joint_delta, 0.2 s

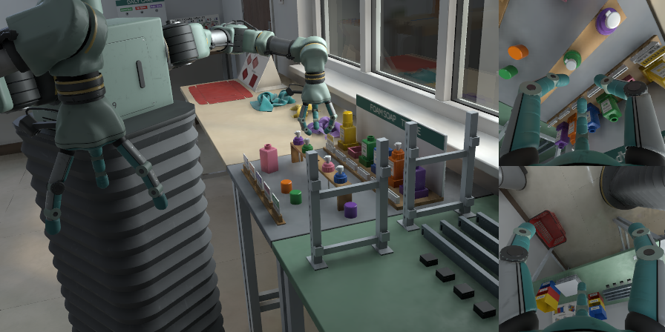R joints 100 55 -81 112 -125 130 102, 437 -285 334, 0 0 -100, 0 100 0, 142, tips 0 -82 147, 71 41 147, -71 41 147. L joints 102 115 -112 108 -129 98 95, 192 615 136, 0 1 -100, -63 78 1, 44, tips 0 30 146, 26 -15 146, -26 -15 146. Torso joints 425. Base. Camera 1024 -612 620, -63 68 -37, 76 65 -9

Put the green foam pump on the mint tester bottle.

R500499500499500500500500 L494545497561486499554500t500500500i499501500m500499500 B500500500
